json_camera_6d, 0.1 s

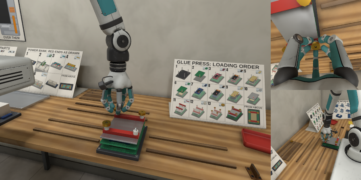R -70 70 606, -5 95 32, -22 -33 92, 34, tips 0 -24 146, 24 -7 147, 15 20 147, -15 20 147, -24 -8 147. Base. Camera 361, 4 -95 -32
{"arm": {"position": [-0.070, 0.070, 0.606], "rotation": [-0.974, 0.025, -0.224, -0.220, -0.325, 0.920], "gripper": 0.034, "thumb": [0.000, -0.024, 0.146], "index": [0.024, -0.007, 0.147], "middle": [0.015, 0.020, 0.147], "ring": [-0.015, 0.020, 0.147], "little": [-0.024, -0.008, 0.147]}, "base": [0.000, 0.000, 0.000]}

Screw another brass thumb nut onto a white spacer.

{"arm": {"position": [-0.070, 0.070, 0.606], "rotation": [-0.790, 0.163, -0.591, -0.611, -0.284, 0.739], "gripper": 0.033, "thumb": [0.000, -0.024, 0.146], "index": [0.024, -0.007, 0.147], "middle": [0.015, 0.020, 0.147], "ring": [-0.015, 0.020, 0.147], "little": [-0.024, -0.007, 0.147]}, "base": [0.000, 0.000, 0.000]}
